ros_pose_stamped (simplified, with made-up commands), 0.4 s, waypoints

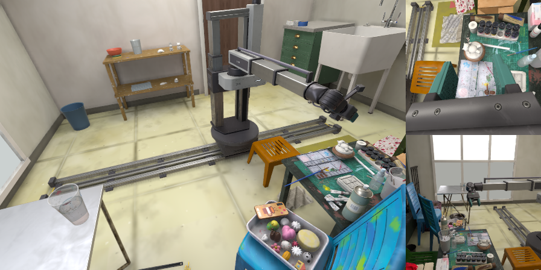R 838 175 325, -14 78 -61, 98 17 0, 56. Base. Camera 1429 -620 797, -81 18 -56, 27 96 -8
pose: {position: {x: 0.8381, y: 0.1750, z: 0.3254}, orientation: {x: -0.577, y: -0.686, z: -0.284, w: 0.340}}
gripper: {position: 0.0560}
base: {forward: 0.0000, left: 0.0000, turn_left: 0.000}

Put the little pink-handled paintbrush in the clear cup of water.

pose: {position: {x: 0.8378, y: 0.1752, z: 0.3253}, orientation: {x: -0.576, y: -0.687, z: -0.285, w: 0.340}}
base: {forward: 0.0000, left: 0.0335, turn_left: 0.000}
